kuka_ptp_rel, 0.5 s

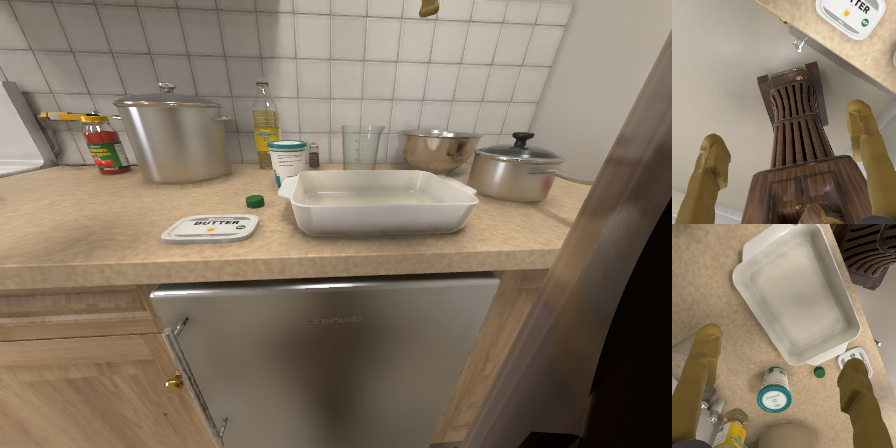R joints 154 -7 -61 89 25 -84 -60, 351 -480 337, -2 1 -100, 0 100 1, 100. L joints 152 -8 43 76 -14 -78 45, 429 -28 292, 0 0 -100, 0 -100 0, 100. Torso joints 408. Head -49 26. Camera 149 -70 178, 58 -68 -44, -76 -65 1

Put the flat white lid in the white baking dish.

R: PTP_REL {A1 0.16, A2 0.16, A3 -0.42, A4 -1.53, A5 -0.23, A6 -1.52, A7 0.22}
L: PTP_REL {A1 0.33, A2 -0.01, A3 0.17, A4 -1.19, A5 0.24, A6 -1.42, A7 -0.18}
SET_torso({t1 -12.6})
